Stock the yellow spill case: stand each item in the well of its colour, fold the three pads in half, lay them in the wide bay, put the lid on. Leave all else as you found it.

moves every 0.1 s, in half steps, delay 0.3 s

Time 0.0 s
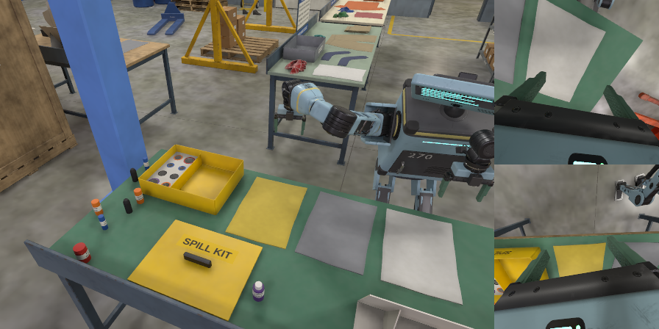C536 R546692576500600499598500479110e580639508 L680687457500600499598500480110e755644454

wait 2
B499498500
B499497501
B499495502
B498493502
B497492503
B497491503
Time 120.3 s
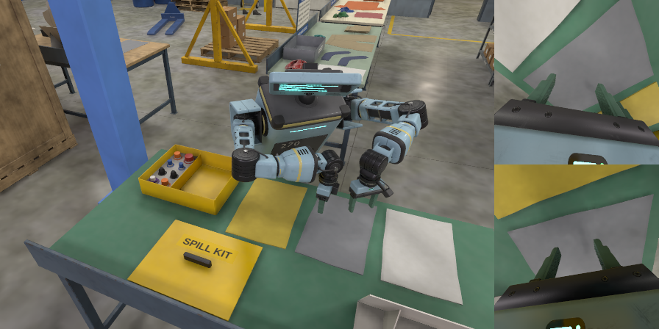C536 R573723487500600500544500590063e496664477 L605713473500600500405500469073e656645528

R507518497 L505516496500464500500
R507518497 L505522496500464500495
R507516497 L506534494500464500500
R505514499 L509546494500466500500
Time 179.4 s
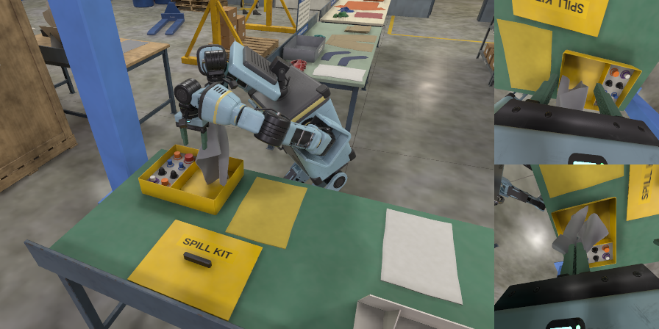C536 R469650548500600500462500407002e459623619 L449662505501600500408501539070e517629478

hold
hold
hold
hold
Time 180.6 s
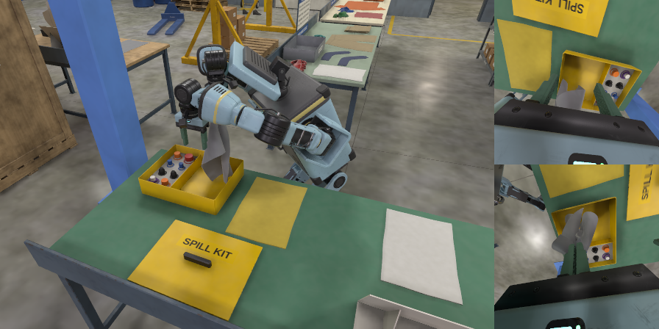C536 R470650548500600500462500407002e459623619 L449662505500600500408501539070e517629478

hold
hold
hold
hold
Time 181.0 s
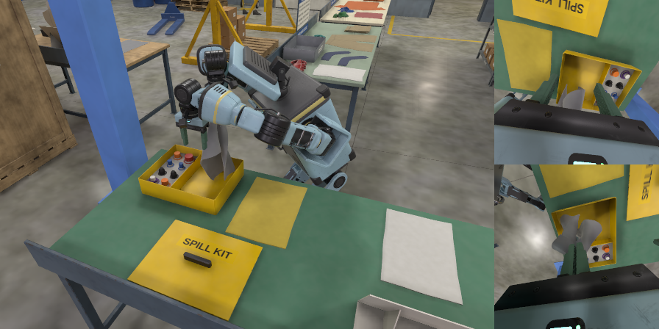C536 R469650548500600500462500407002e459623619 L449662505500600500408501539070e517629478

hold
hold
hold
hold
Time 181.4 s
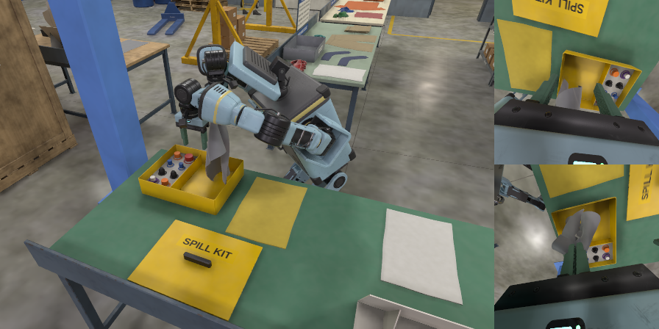C536 R469650548500600500462500407002e459623619 L449662505500600500408501539070e517629478

hold
hold
hold
hold
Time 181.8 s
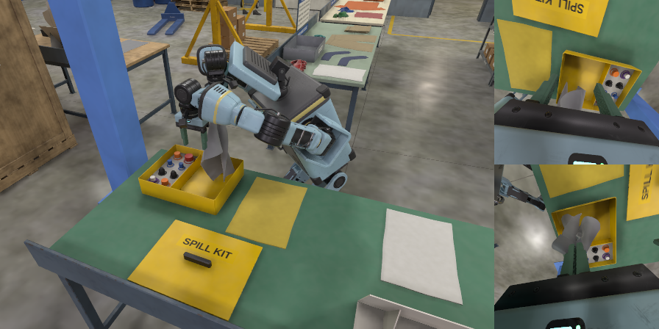C536 R469650548500600500462500407002e459623619 L449662505500600500408501539070e517629478

hold
hold
hold
hold
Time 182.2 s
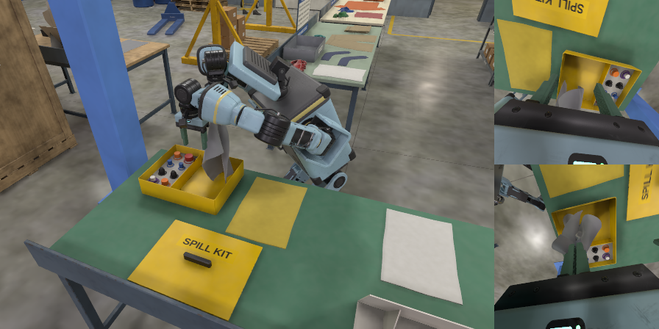C536 R469650548500600500462500407002e459623619 L449662505500600500408501539070e518629478

hold
hold
hold
hold
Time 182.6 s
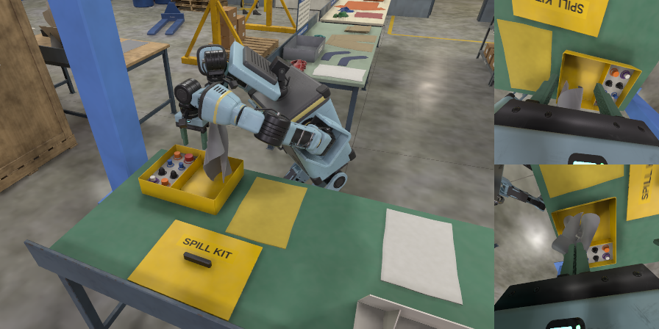C536 R469650548500600500462500407002e459623619 L449662505500600500408501539070e518629478

hold
hold
hold
hold
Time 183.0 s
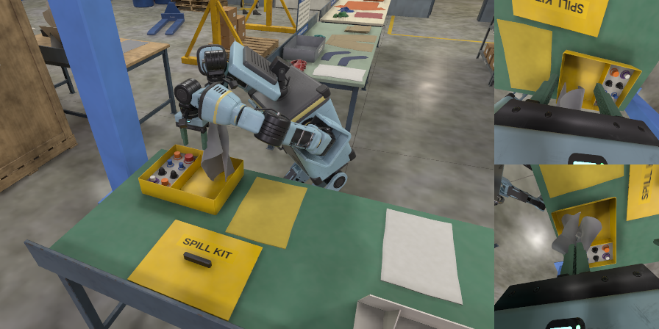C536 R469650548500600500462500407002e459623619 L449662505500600500408501539070e518629478

hold
hold
hold
hold
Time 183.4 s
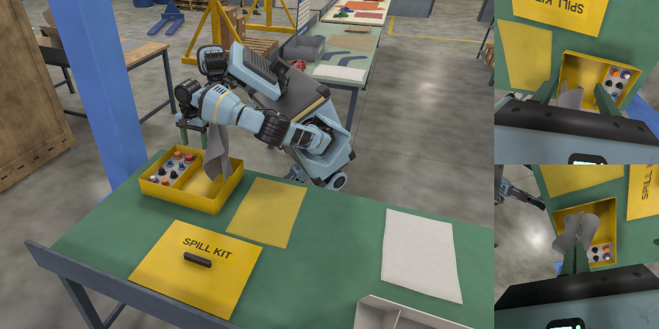C536 R469650548500600500462500407002e459623619 L449662505500600500408501539070e517629478

hold
hold
hold
hold
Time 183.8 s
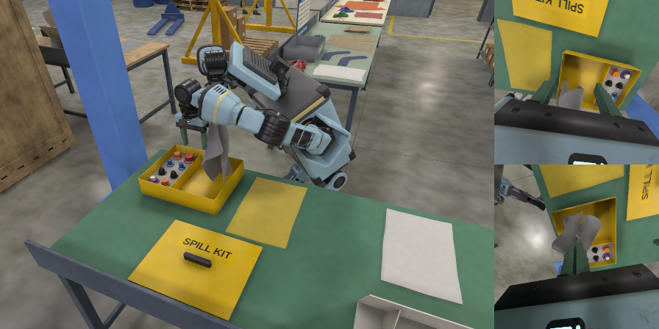C536 R469650548500600500462500407002e459623619 L449662505500600500408501539070e517629478

hold
hold
hold
hold
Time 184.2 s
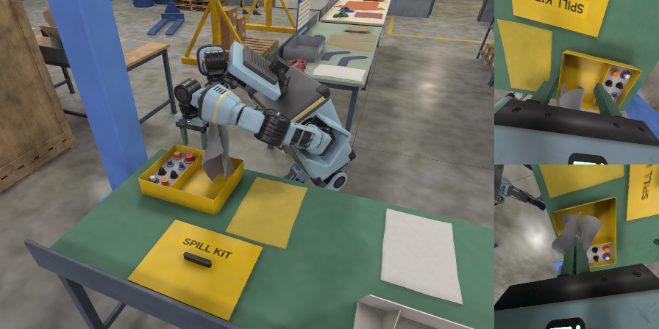C536 R470650548500600500462500407002e459623619 L449662505500600500408501539070e517629478

hold
hold
hold
hold
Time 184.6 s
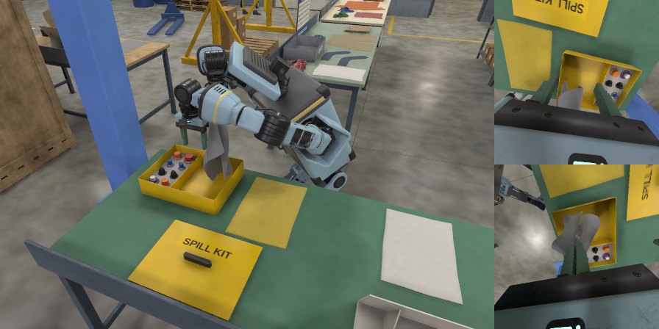C536 R469650548500600500462500407002e459623619 L449662505500600500408501539070e518629478

hold
hold
hold
hold
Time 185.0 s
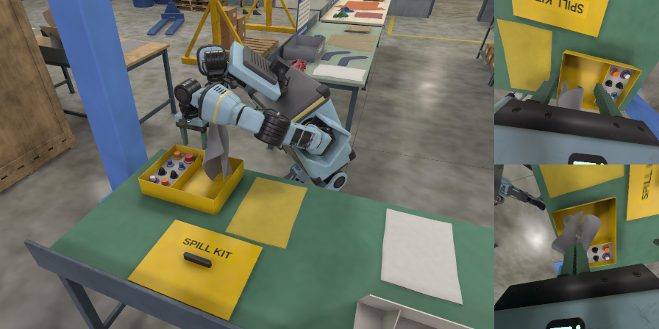C536 R469650548500600500462500407002e459623619 L449662505500600500408501539070e518629478

hold
hold
hold
hold
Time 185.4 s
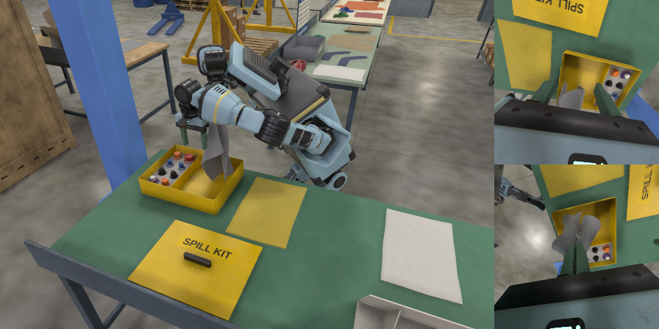C536 R469650548500600500462500407002e459623619 L449662505500600500408501539070e518629478

hold
hold
hold
hold
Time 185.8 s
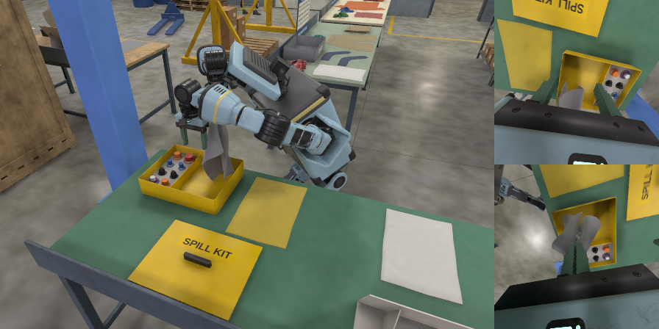C536 R469650548500600500462500407002e459623619 L449662505500600500408501539070e517629478

hold
hold
hold
hold
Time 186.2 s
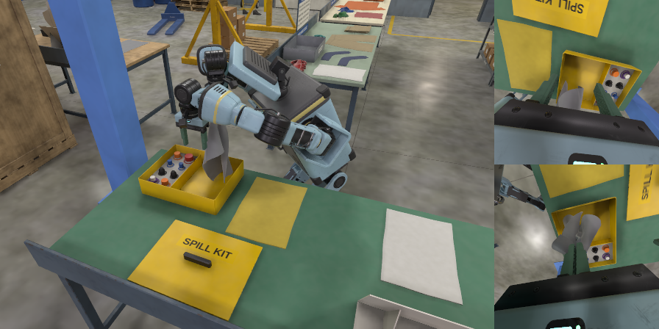C536 R469650548500600500462500407002e459623619 L449662505500600500408501539070e518629478

R500496500 L500496500
R502484501e494502494 L502484501e500490500
R502468501e490496489 L502468501499500502500e500480500
R502456501499502502500e495484490 L502454501e500470500
R502448501e502474489 L502446501e500464504
R502442501e507466488 L502440501499500502500e501460510
R502448501e510464492 L502446501e502460508
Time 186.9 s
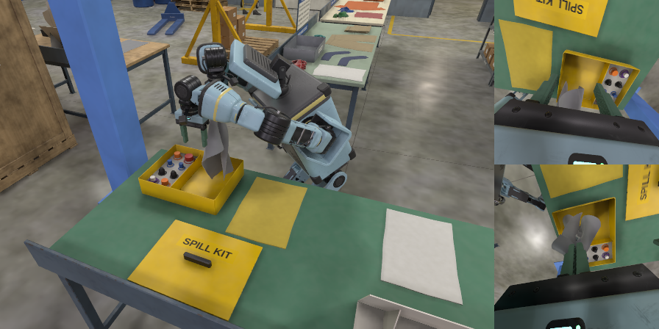C536 R470648548500600500462500407002e458623618 L450659505500600500408500539070e517626478

R502452501501500503500e509462496 L502450501e504460509
R502452501e513456501 L502450501e504456512
R502454501e515454502 L502454501e507458511
R502456501e516456505 L500456500502500501500e508458514
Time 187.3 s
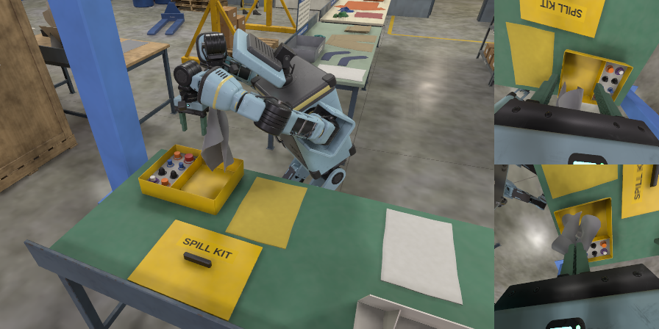C536 R470634548499600500462499408002e459616616 L450646505499600499408499539070e518618480

R502460501e516458505 L500460500e508460514
R500460500e519460504 L500462500e506462520
R498462499e523460505 L497464501e506462525
R497474498e521466504 L497476501e504470528
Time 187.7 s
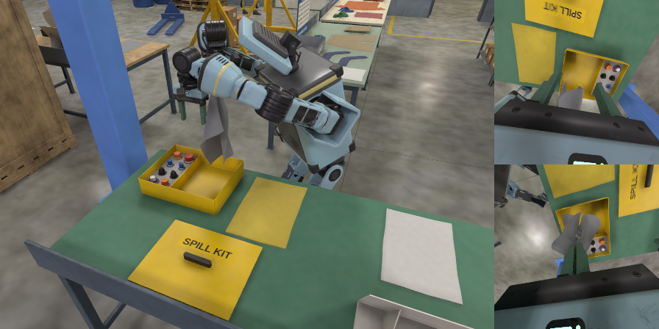C536 R471625549498600500462499408002e463606616 L451636505499600499408499539070e519608483

R492488498499500497500e521476504 L494492499499500497500e501480529
R490500497500500496500e511490502 L493506496500500496500e498496522
R492510498 L495514497e493508508
hold
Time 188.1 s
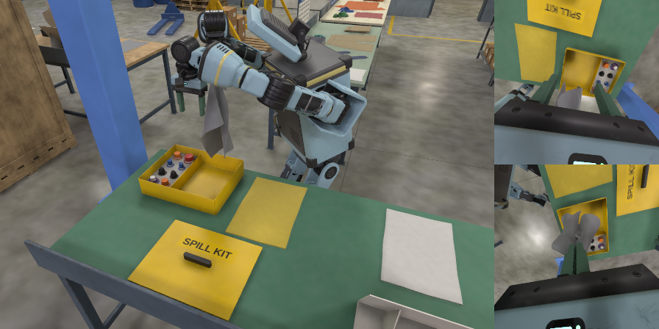C536 R471616549498600500462499408002e467598617 L450627505498600499408499539070e520600488

hold
hold
hold
hold
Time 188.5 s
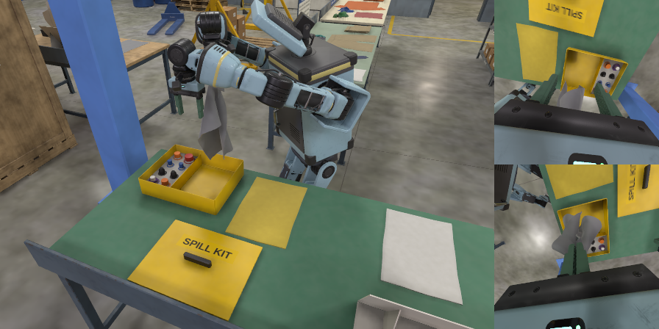C536 R469618548501600500462500408002e468597617 L449629504501600500408501539070e519601491

hold
L500498500
hold
hold
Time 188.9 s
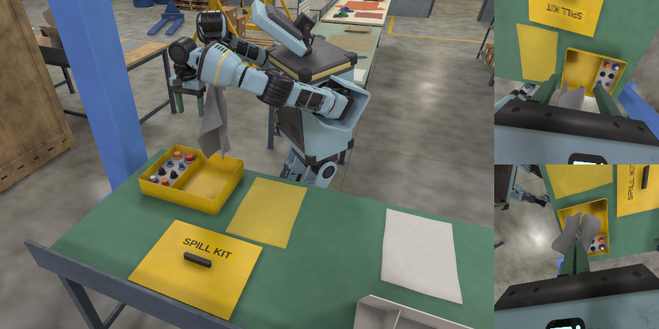C536 R469617548500600500462500408002e469597617 L449629505501600500408501539070e519600491

hold
hold
hold
hold
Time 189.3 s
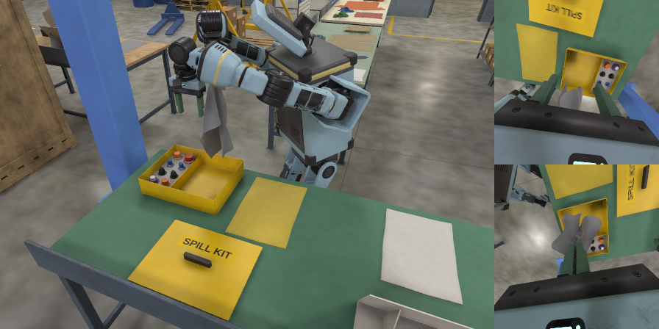C536 R469617548500600500462500408002e469597617 L449628505501600500408501539070e519600491

hold
hold
hold
hold
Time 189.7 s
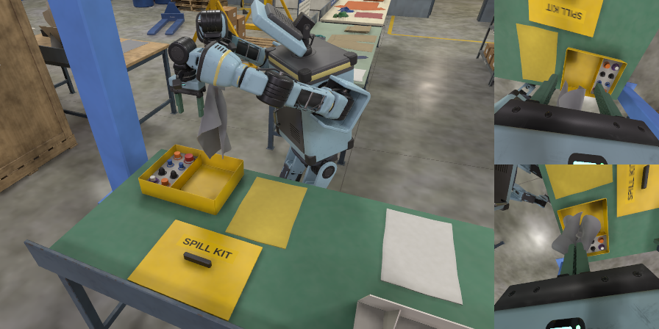C536 R469617548500600500462500408002e469597617 L449628505501600500408501539070e519600491

hold
hold
hold
hold
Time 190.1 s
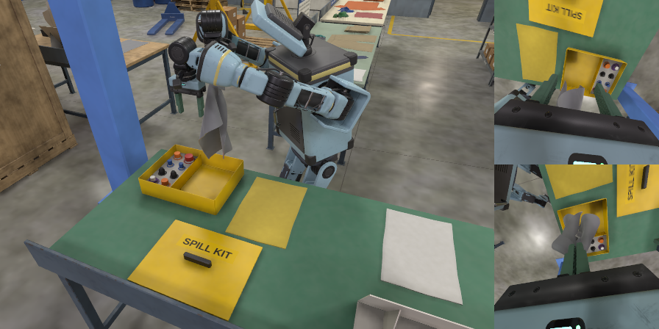C536 R469617548500600500462500408002e469597617 L449628505501600500408501539070e519600491

hold
hold
hold
hold
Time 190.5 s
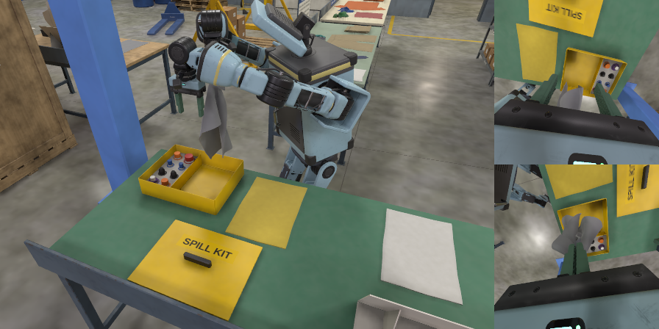C536 R469617548500600500462500408002e469597617 L449628505500600500408501539070e519600491

hold
hold
hold
hold
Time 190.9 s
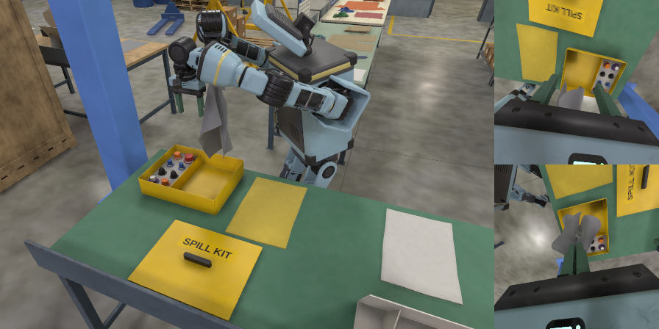C536 R469617548500600500462500408002e469597617 L449628505500600500408501539070e519600491

hold
hold
hold
hold
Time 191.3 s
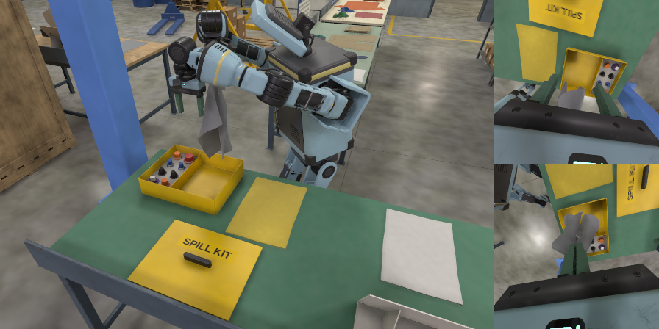C536 R469617548500600500462500408002e469597617 L449628505500600500408501539070e519600491

hold
hold
hold
B500500503
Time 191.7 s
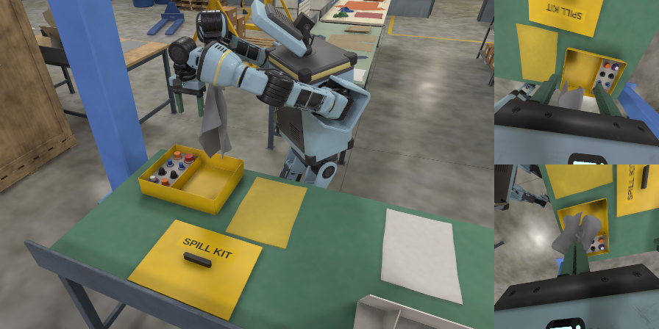C536 R469616548500600500462500408002e469597617 L449628505500600500408501539070e519600491

B500501509
B500501517
B500502526
B500502534
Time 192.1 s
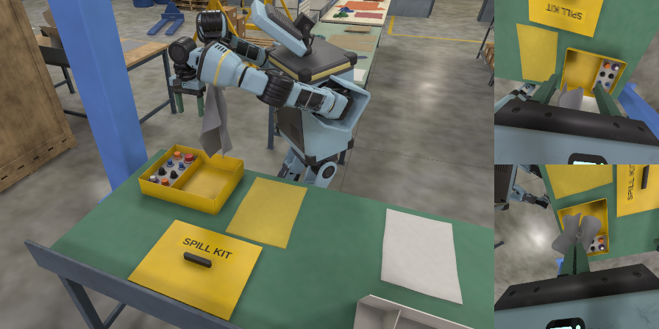C536 R469616548500600500462500408002e469597617 L450628504500600499408501539070e520600491

B500503541
B499503548
B499504555
B500504562
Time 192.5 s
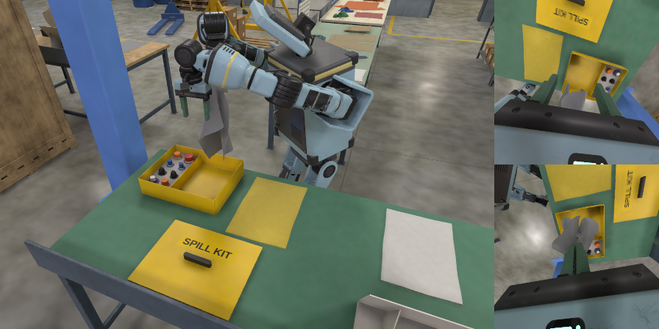C536 R472616542500600500467500405002e467597609 L455628497501600499406501533070e528600487

B500505567
B499505571
B499505575
B499505578
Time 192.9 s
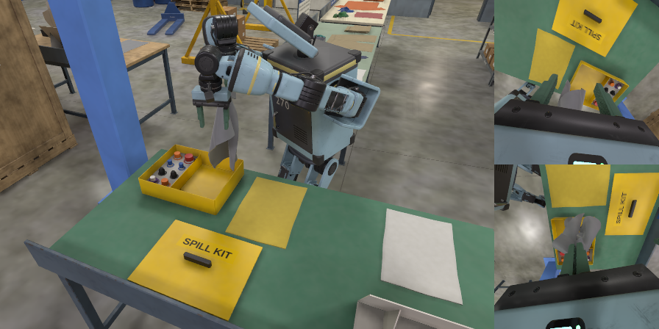C536 R482616528500600500482500402002e467597592 L472628481501600500402501518070e546600481

B499506580
B499506581
B500505583
B500505582
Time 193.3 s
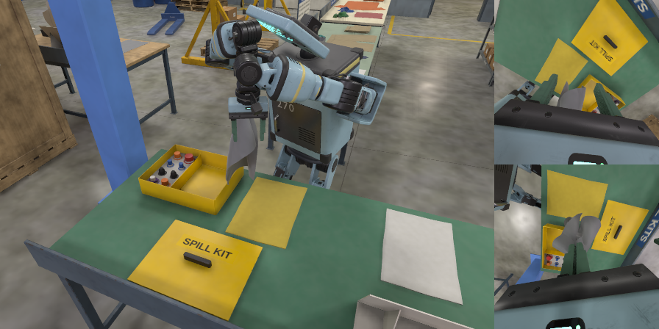C536 R502616507500600500507500400002e470597569 L504628459500600500400500493070e573600478

B499506582
B499506579
B499505577
B499505573
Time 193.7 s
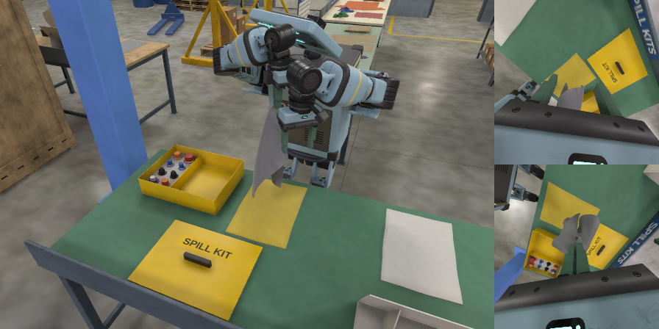C536 R523616494500600500529500404002e480597544 L535628448500600500404500472070e602600482

B499505569
B500504564
B500504558
B500504552
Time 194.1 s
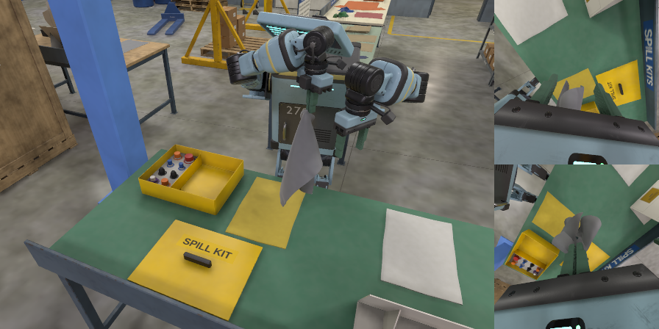C536 R552616485500600500553500415002e495597524 L575628443500600500415500448070e627600492

B500503544
B500502537
B499502530
B499502522
